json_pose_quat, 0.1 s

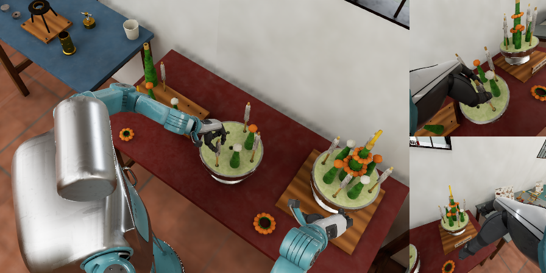R 573 -236 552, 17 55 -82, 96 -29 0, 96, tips 15 -12 123, 21 106 124, 4 106 125. L 449 170 316, 16 -29 -94, -90 -43 -3, 11, tips 27 -26 124, 21 -64 126, 5 -40 64. Camera 165 -466 1533, 18 48 -86, 94 -33 1
{"right": {"position": [0.573, -0.236, 0.552], "rotation": [0.182, -0.765, -0.568, -0.243], "gripper": 0.096, "thumb": [0.015, -0.012, 0.123], "index": [0.021, 0.106, 0.124], "middle": [0.004, 0.106, 0.125]}, "left": {"position": [0.449, 0.170, 0.316], "rotation": [0.081, 0.831, -0.530, 0.151], "gripper": 0.011, "thumb": [0.027, -0.026, 0.124], "index": [0.021, -0.064, 0.126], "middle": [0.005, -0.040, 0.064]}}

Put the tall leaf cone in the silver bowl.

{"left": {"position": [0.449, 0.169, 0.316], "gripper": 0.005, "thumb": [0.022, -0.031, 0.125], "index": [0.021, -0.061, 0.126]}}
